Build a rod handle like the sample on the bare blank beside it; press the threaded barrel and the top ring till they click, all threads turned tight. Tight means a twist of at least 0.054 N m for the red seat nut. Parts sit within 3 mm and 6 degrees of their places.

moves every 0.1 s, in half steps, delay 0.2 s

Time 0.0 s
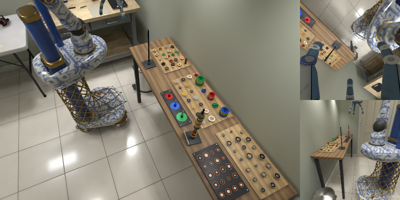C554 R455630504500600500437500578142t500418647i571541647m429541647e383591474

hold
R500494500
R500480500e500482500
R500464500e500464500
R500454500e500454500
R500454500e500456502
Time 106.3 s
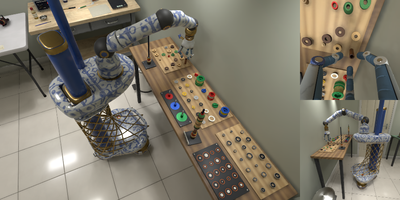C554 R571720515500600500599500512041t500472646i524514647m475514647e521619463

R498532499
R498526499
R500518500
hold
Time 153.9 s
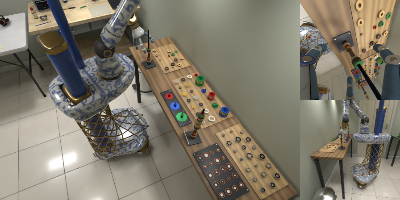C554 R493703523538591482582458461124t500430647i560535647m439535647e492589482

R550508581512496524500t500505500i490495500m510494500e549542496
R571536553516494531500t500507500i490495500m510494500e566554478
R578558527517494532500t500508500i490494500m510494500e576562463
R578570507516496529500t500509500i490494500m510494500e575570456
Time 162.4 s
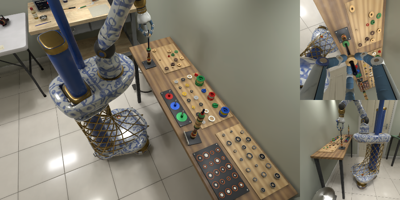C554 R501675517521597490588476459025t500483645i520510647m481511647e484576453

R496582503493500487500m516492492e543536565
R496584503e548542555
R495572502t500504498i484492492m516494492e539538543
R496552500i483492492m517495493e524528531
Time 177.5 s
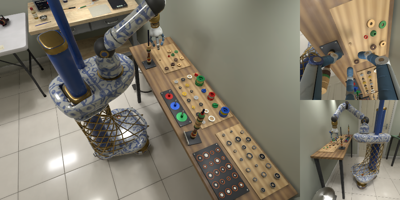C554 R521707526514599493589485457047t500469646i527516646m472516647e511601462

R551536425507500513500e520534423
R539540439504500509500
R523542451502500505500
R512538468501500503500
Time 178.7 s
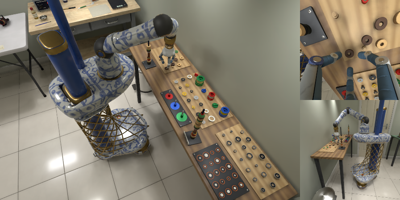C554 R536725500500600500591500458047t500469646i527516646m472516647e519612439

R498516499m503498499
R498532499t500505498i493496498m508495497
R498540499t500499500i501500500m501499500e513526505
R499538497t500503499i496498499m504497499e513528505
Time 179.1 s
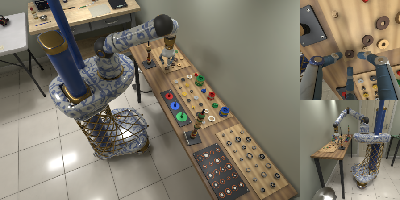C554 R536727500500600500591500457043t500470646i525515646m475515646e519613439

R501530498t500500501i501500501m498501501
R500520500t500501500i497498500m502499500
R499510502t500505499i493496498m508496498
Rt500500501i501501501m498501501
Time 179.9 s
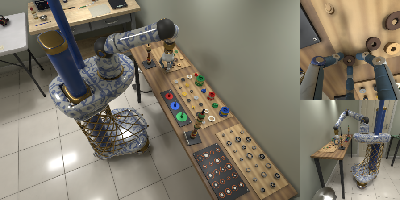C554 R536736500500600500591500458037t500473646i523513647m477513646e522619441

Rt500512500i490494500m511494500
Rt500512500i490494500m510494500
Rt500502499i497498498m504498498
Rt500505496i492495494m509494494
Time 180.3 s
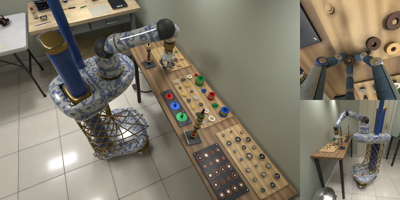C554 R536736500500600500591500458027t500478647i518511647m481511647e522619441

Rt500510493i487492491m514491490
Rt500511494m514492492
hold
R500498500m513492494
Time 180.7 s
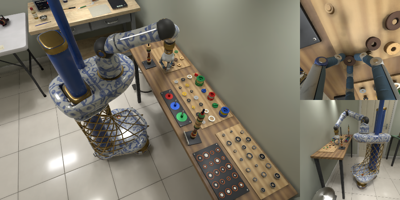C554 R536736500500600500591500458025t500478646i517510646m482510646e522619441

R500486500
R500470500i487494494
R497454501
R495440504e482466486
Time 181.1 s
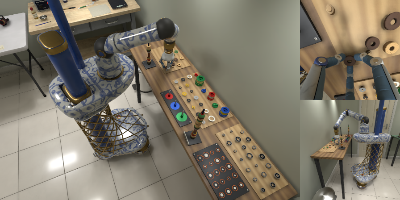C554 R536734500500600500591500458025t500479646i517510646m482510646e522618441

R487424511e477460488
R481414519e471452494
R474406527e469448499
R472402533500502500500e467448503
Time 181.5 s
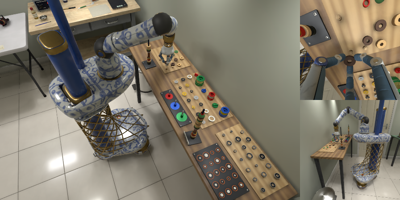C554 R534720501500600500591500458025t500479646i517510646m482510647e518611438

R473400535e467450507
R473400538499502502500e468456510
R472400537e468460510
R471400534e466462509
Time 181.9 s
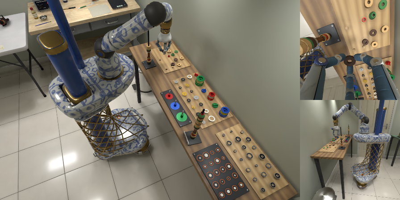C554 R528699508501600500590499457025t500479646i517510646m482510647e511599439

R468398531t500510496i488493494m513491492e464462508
R463400528e463462506
R456402524e460462504
R450404519e457464500
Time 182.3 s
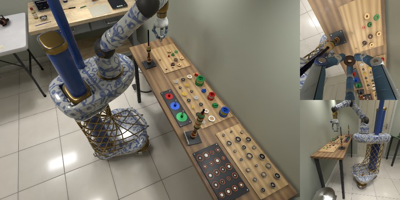C554 R521677515500600500590500456025t500479646i517510646m482510646e503590441

R444410511e456466497
R442420508499498502500e457470496
R446442499e464476490
R455466492
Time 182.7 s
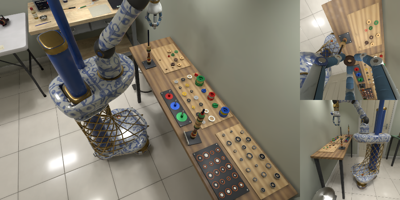C554 R512660519501600500590499456025t500479646i517510646m482510646e494582441

R473494486
R491516486
R501520489
R502514492
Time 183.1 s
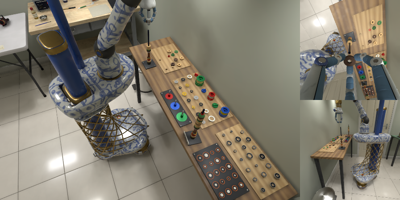C554 R502653517500600500590500457025t500479646i517510646m482510646e487578439

hold
hold
hold
R499516502
R499532502i489492495m513492494
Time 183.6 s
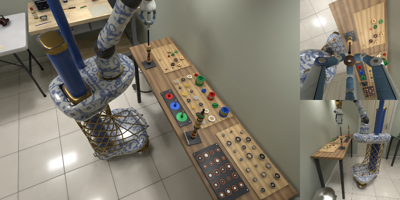C554 R502655516500600500590500457025t500479646i517510646m482510646e487579437

R499538502
R499534502e514508503
R500526500
R502518501
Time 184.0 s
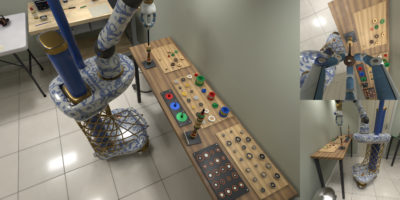C554 R502661516500600499590500457025t500479646i517510646m482510646e488579439

R500512500i488493494m512491494
R498510499
R500506500
hold
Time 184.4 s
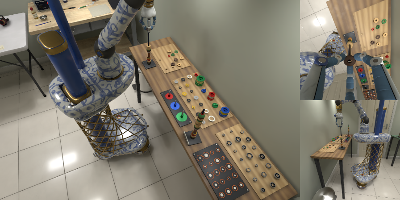C554 R502665516500600499590500457025t500479646i518510646m482510646e491580439

hold
R497512501499500497500
R495524502498500495500
R493526505495500488500
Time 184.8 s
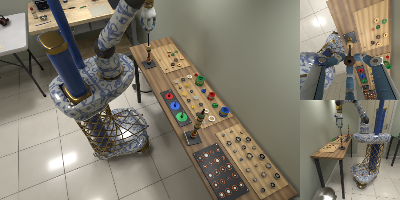C554 R502666516500600500590500457025t500478646i517510646m482510646e491580439

R491524504494498486500
R490522506493498483500
R490522506492500480500
R490522506491500479500e479488541
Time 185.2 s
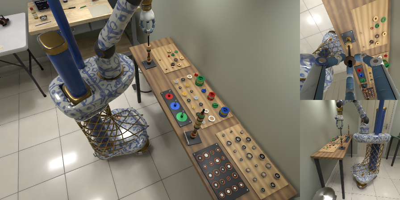C554 R502671516507600496590492458025t500480646i517511646m481511647e488578444

R491522504489500478500e482492543
R492526503490500477500t500506497m515489492e484494548
R492530503488500476500t500504498i486493493m517493492e488498553
R495544502490500477500i485493492m518494492e504510556
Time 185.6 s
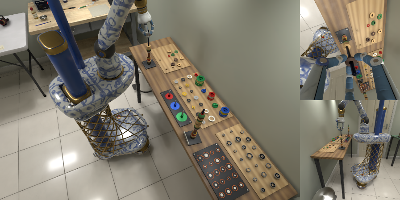C554 R501676517521597490588476459025t500483645i518510647m479509647e484576452

R495558502492500480500i485494493e520522560
R495564502m518494492
R496562503497500496500i484495493
R497552501t499502500m518494492
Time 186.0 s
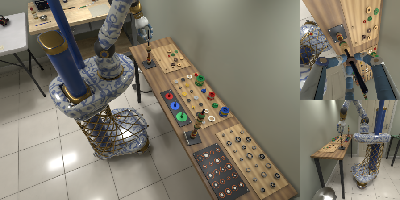C554 R501685517537591483583459461025t500483644i519510647m479510647e485578464

R497536501
R497518501m518495492
hold
Rm518495492
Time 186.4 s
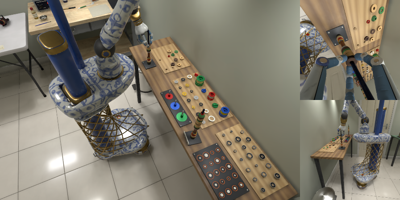C554 R500695517538591481582457462025t500483644i519511647m480510647e490583471

Ri483495492
Rt500502499i487496495m514495494
Rt500501500i496499499m505498499
Rt500499500i501500500m499500500
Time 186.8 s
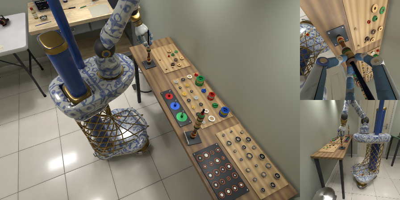C554 R500696517538591481582458461025t500483645i519511647m480512647e490583472

Rt500498500i501500500m499501500
Rt500497500i501500499m499501499
Rt500497500i502501499m499501499
Rt500494500i505503499m496502499
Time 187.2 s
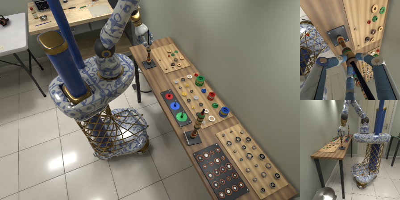C554 R500696517538591482582458461028t500483645i520512647m478512648e490583472

Rt500490501i507504500m494504499
Rt500491501i505503500m495503500
Rt500494501m498501500
R497500501t500497501
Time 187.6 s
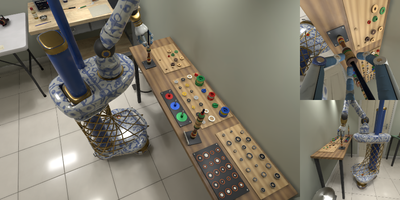C554 R500696517538591482582458461039t500475645i525515646m475515646e490583472

R488498505
R478494511
R471492525502500501500e499506515
R471492539503500504500e505512521
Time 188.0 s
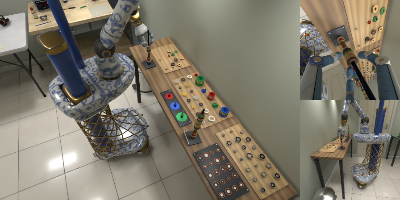C554 R499696518538591482582458461047t500469646i527516647m473516646e490583472

R490494558504502509500e517522524
R516500574505502512500e532534526
R545516573508502515500e547546518
R567530567510502519500e556554509
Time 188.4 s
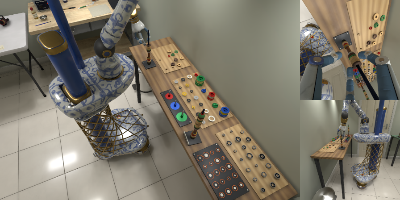C554 R494694526535592483583461460047t500469646i527516647m473516646e491586476

R581538552510500519500e559558499
R587544541511498517500e557560494
R592550532510498516500e555564490
R592552528510498516500e552568491
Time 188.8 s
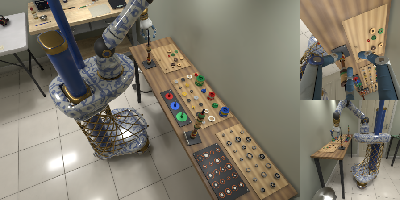C554 R506700540523597488587474457047t500469646i528516647m473516646e502597479

R592552528510498515500e549572492
R592550528510498515500
R584548528509498514500
R576546526508498511500
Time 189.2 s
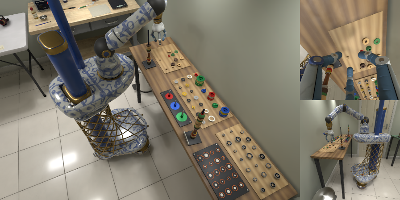C554 R525710547511599494589488457047t500469646i528516647m473516646e513612478

R560544518507500508500
R544544507506500505500
R524536497
R510528489e510520489
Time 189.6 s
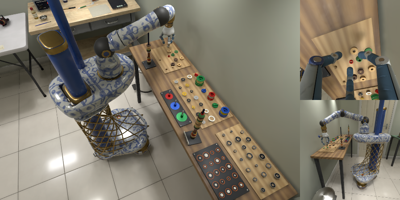C554 R540720552501600498590498457047t500469646i528516647m473516646e519627481

R501518489
R499512493
R500506496500500500500
hold
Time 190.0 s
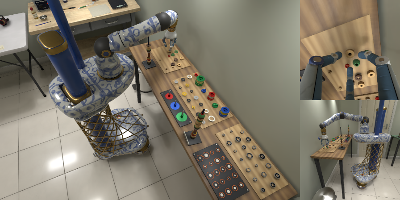C554 R543727551500600500591500458047t500469646i528516647m473516646e521632480

hold
R500498500
hold
hold
R500514500t500501500i499499500m501500500
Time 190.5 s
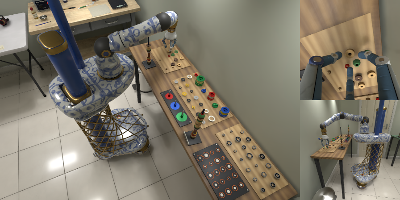C554 R543727550500600500591500458047t500469646i528516647m473516646e521632479

R499528502t500504499i495497499m505497499
R499536502t500502500i498499500m502499500
R499534502i498499500m502499500
R500526500t500505499i493496498m506496498
